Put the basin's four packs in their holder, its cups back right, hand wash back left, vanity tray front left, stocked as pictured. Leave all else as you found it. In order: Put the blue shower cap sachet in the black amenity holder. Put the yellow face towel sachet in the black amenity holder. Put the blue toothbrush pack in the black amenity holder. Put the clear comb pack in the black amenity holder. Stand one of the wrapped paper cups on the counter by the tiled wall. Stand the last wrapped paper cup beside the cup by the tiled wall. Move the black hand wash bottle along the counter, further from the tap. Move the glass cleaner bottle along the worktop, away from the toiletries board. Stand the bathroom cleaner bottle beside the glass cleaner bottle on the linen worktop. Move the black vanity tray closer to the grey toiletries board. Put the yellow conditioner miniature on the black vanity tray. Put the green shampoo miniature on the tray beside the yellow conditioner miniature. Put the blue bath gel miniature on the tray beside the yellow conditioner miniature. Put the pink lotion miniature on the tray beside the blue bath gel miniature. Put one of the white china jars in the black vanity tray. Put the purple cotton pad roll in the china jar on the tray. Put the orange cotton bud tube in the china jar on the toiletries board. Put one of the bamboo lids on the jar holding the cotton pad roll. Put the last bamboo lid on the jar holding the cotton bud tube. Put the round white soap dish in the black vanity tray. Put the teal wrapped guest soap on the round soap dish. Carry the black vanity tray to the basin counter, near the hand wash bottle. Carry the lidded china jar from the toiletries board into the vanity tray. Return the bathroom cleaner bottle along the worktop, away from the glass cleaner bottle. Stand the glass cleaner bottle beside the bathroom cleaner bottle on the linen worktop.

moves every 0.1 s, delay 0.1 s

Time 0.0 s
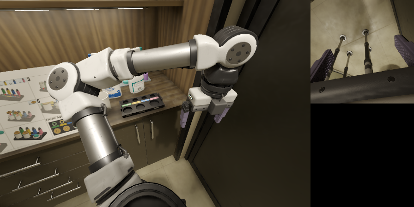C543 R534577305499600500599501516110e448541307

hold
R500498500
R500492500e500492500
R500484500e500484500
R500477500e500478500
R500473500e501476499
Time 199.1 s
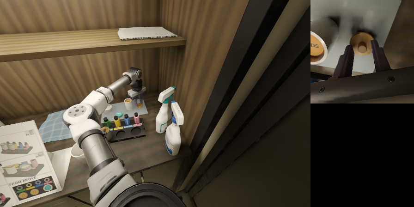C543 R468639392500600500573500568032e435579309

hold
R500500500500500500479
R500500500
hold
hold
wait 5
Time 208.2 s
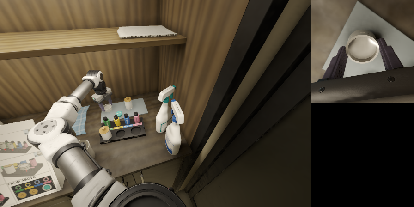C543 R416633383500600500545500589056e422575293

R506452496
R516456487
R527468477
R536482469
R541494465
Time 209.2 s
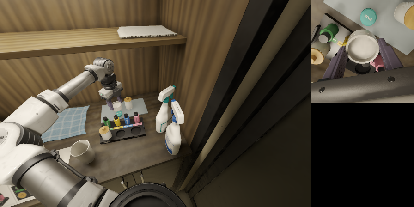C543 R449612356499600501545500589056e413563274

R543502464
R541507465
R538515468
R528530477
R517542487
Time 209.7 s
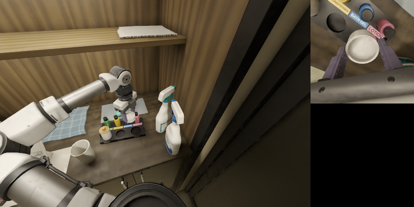C543 R468618340499600500546500589056e412564271

R507541495
R503530498
R501515499
hold
hold
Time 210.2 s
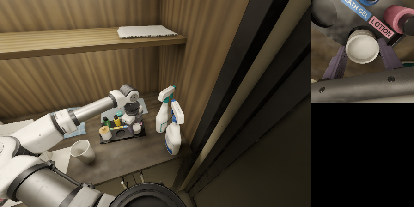C543 R470632338500600500545500589056e411570271

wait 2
R499500501
R499502501
R498503502
R499504501
R500505501
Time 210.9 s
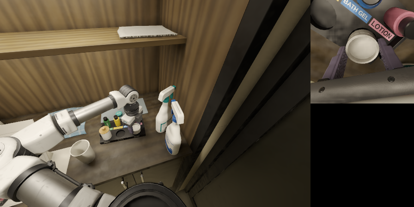C543 R470633339500600500545500589056e411571271

R500505500
R500505500
R500505500
R500505500
R500505500
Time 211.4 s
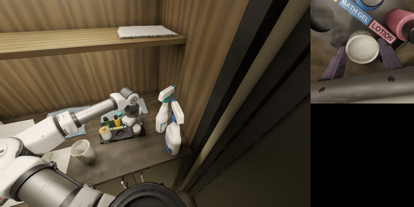C543 R470636339500600500545500589056e411572272

R500505500
hold
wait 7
R500500500500500500510
R500500500500500500506
hold
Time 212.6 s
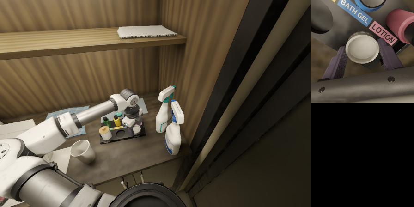C543 R470637339500600500545500589061e411573272

hold
R500494500
R500482500
R500468500
R500456500
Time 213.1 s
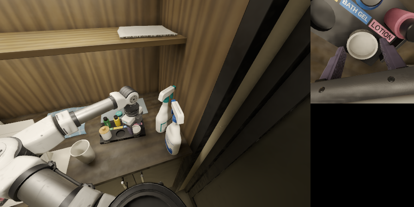C543 R470627339500600500545500589062e411569271

R494456506
R482469518
R471484529
R465494536
R462499538500500500492
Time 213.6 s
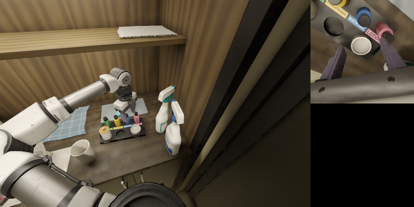C543 R459616349500600500546500589062e413564273

R462500539
R462501538
R463503538501500501500
R469513532
R481532519
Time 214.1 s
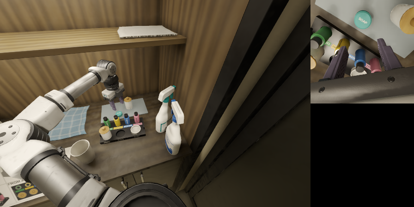C543 R439619369501600500545500589054e416566282

R493542507
R499537501
R500524500
hold
R500503500
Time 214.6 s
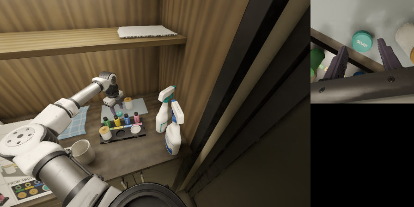C543 R438633370500600500545500589054e416574283

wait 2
R500506500
R499511500
R499512500
R500510500
R500506500
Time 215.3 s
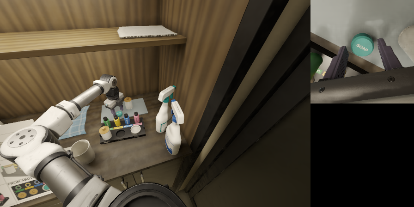C543 R438637370500600500545500589054e416576283

hold
hold
R500500500500500500484
hold
hold
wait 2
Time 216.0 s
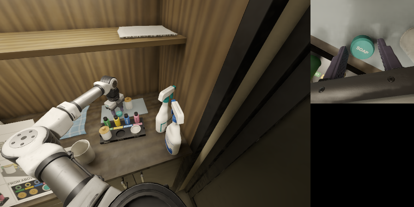C543 R438638370500600500545500589041e416576283

hold
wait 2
R502487498
R505473495
R508459492
R510454490500501500500
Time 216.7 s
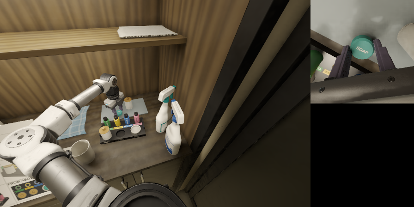C543 R440630369500600500546500589041e415571282

R515458485499505500500
R521469479499510500500
R526483474500515500500
R528493471500518499500
R529499471499519499500
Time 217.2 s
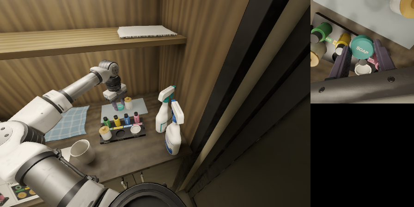C543 R450614359499600501560500580041e414564276

R529501471499518500500
R528504472500518500500
R526509474500518500500
R523522476499513499500
R520533479499506499500
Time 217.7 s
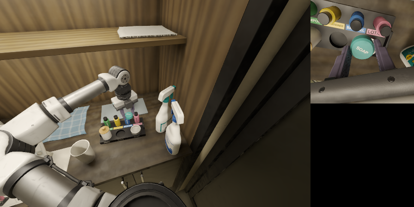C543 R464617345500600501582500557041e412566272

R514534485
R509526492
R504514497500500500500
hold
R500500500
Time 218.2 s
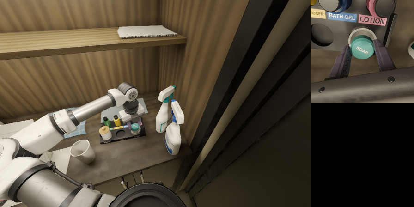C543 R470629339500600500584500554041e411571271

hold
R500500500
R500502500
R500504501
R500506501
R500506500
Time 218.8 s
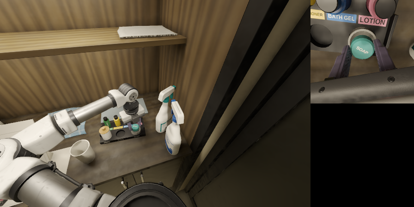C543 R470631339500600500584500554041e411572271

R500506500
R500505500
R500505500
R500505500
hold
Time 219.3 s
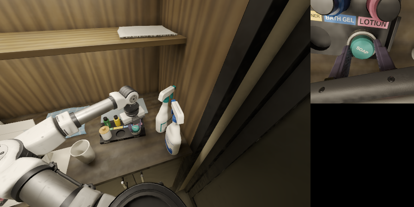C543 R470634339500600500584500554041e411574271

R500500500
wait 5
R500500500500500500510
R500500500500500500507
hold
hold
hold
R500493500500499500500
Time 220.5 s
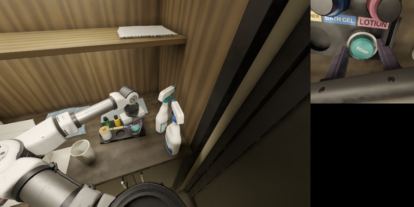C543 R470634339500600500584500554048e411574271

R501483501500498500500
R499479502500491500500
R495482502500480500500
R489482501500472500500
R483477498500469500540
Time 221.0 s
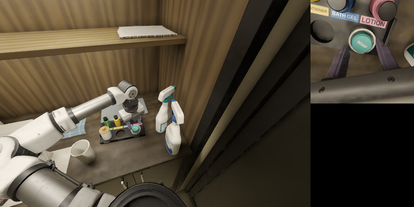C543 R468625340500600500568500574048e411568270

R478472497500469500500
R476471498500470500500
R475477502500470500500
R476486508500470500500
R477496514500470500500
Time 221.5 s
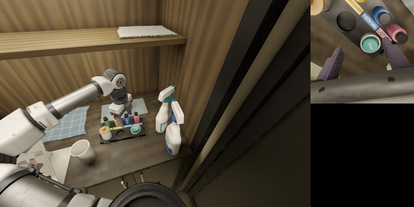C543 R457613340500600500523500597085e411560263

R479505518500471500500
R482509519500475500500
R487510516500481500500
R493507510500488500500
R497503504
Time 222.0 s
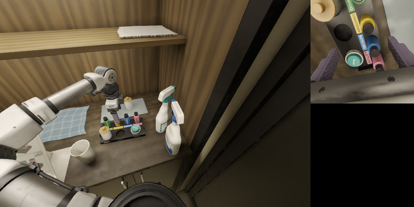C543 R448616348500600499478501598088e412559266

R499501501
hold
hold
R500506499
R500515499
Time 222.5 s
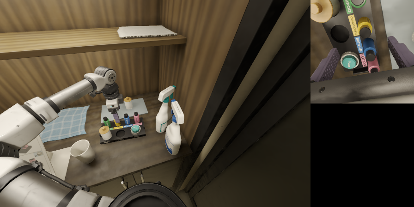C543 R447618348500600500477500597088e411560266

R500524499
R500530500
R500532500501500500500
R500531500
R500527500
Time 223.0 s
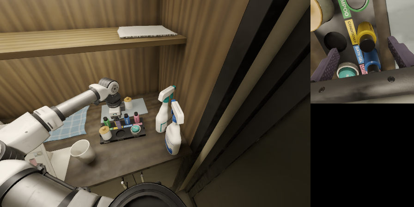C543 R447632348500600500477500597088e410567266

R500521500
R500516500
R500513500
R500510500
hold
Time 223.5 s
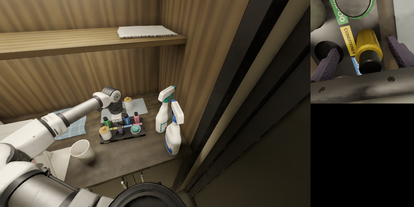C543 R447640348500600500477500597088e410571267

hold
R500500500500500500467
R500500500
hold
hold
hold
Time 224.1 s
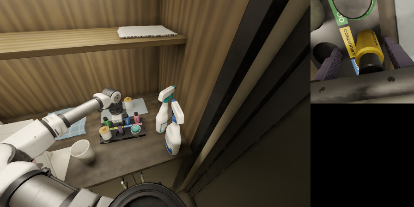C543 R447641348500600500477499597066e410571267

hold
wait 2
R500490500
R501481498
R503474494
R506470488
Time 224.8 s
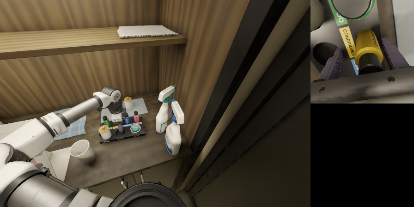C543 R448635347499600501477499597066e410568265

R511469479
R515471471
R516472466
R515472464
R514472463
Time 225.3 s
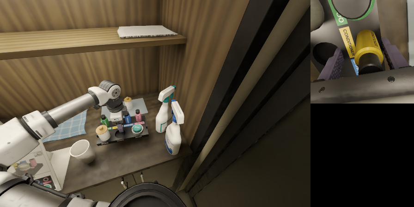C543 R454623335499600501477499597066e409560255

R513473462
R512474462
R510476463
R508479469
R505484477
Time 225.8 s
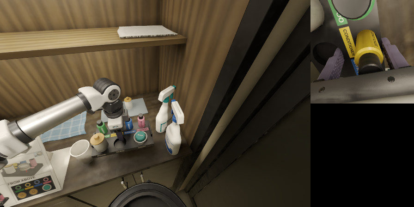C543 R460610315499600501478499597066e410554240

R503491488
hold
hold
R500497500499500499500
hold
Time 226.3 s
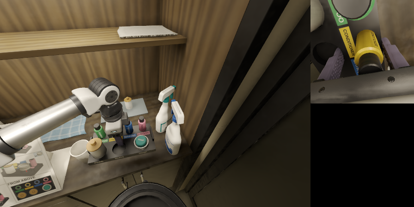C543 R461608311499600501478499597066e410554237

B499500499
B490501495
B475502489
B460504482
R501495496499500500500 B453505478
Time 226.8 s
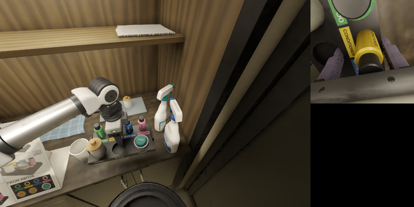C543 R461608311500600500478499597066e410554237

B455505479
B467503484
B484502493
R500498502 B497503503
R499499502499500499500 B503506514
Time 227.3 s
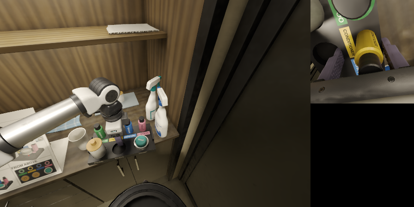C543 R461608311499600500478500597066e410553238

B503512525
B502518536
B501523546
B501527555
R500497500 B502531563
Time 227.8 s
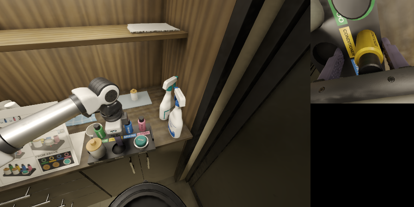C543 R461608311500600500478500597066e407554235

B502534569
B501536573
B501538577
B501539579
B501539580
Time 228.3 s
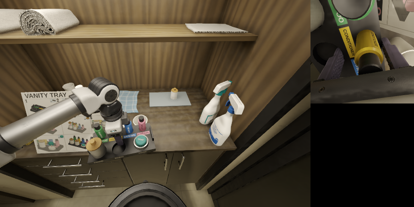C543 R461608311500600500478500597066e406554234

B501538578
B502536575
B502534570
B502532565
B501529558
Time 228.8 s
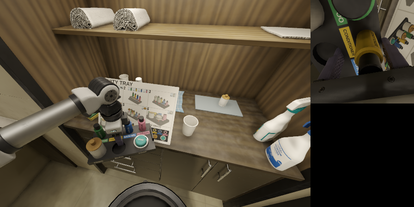C543 R461608311500600500478500597066e407554235

B501524549
B501519539
B502514529
B501509519
B501504509
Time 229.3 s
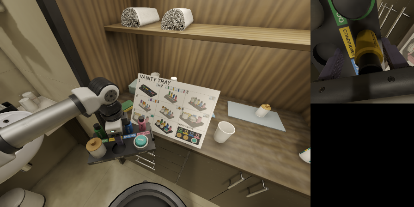C543 R461608311500600500478500597066e410554237

B505502506
B512503512
B522506523
B531510534
B539513543
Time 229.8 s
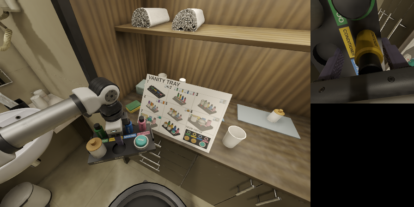C543 R461608311500600500478500597066e410554238

B546516551
B553518558
B558521564
B562522568
B564523572
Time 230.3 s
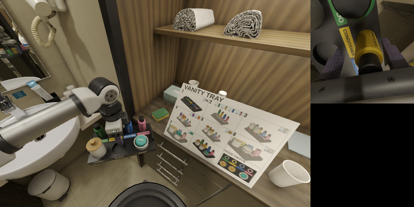C543 R461608311500600500478500597066e410554237

B566524574
B567525575
B567525574
B565524572
B562522569
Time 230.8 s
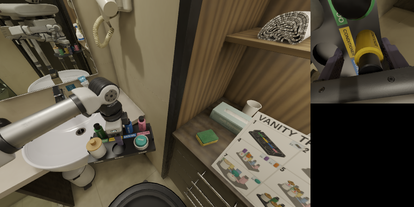C543 R461608311500600500478500597066e407554238

B557520564
B552518558
B546516551
B539513543
B531510534
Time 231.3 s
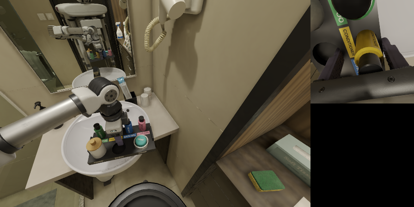C543 R461608311500600500478500597066e410554237

B522507525
B513504515
hold
hold
hold
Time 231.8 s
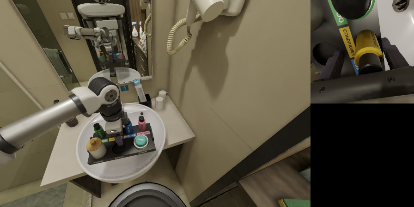C543 R461608311500600500478500597066e410554237

hold
hold
R489498498499495500500e499497492
R478498497499489500500e499498484
R468499496499484499500e500500476
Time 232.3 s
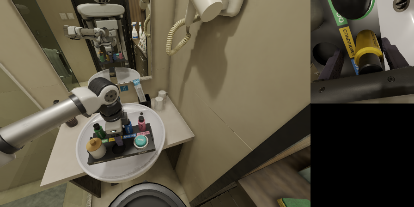C543 R457610311499600500470500596066e410555234

R464501495499482499500
R462500495499480500500
R462500494499480500500
R461499495500480500500
R461500495500481500500
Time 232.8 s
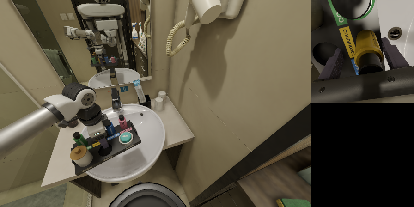C543 R437611308500600500439500579066e411556222

R462501496500481500500
R462502497499481499500
R462502498499480499500
R462502499500480500500
R460503500500481500500
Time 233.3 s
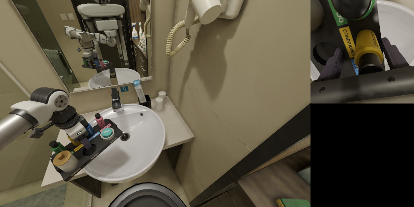C543 R419614307500600499417500555066e412557217

R459505501500481500500
R457507503500481499500
R457508505500481499500
R456508506500481500500
R457509508500481500500
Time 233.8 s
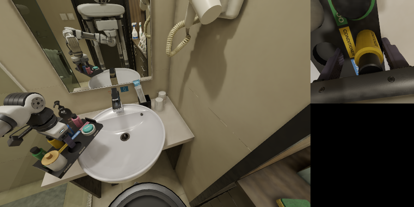C543 R397619308500600499403500523066e411559220

R457510509501481500500
R458511509501481500500
R460511508501481500500
R465512508501481499500
R470516508501484499500
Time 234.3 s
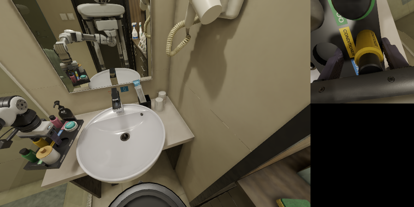C543 R373627312500600499401500483066e408564230

R475521506501487500500
R483530505501492500500
R490537503501496500500
R496540502500498499500
R500538502501498499500
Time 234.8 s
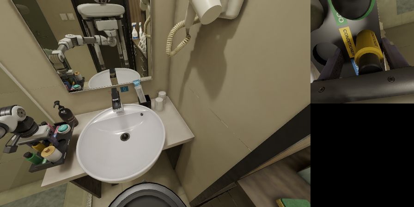C543 R364643313500600499405499469066e406574236

R501531501
R502523500
R501518500
R501515501
R501508501
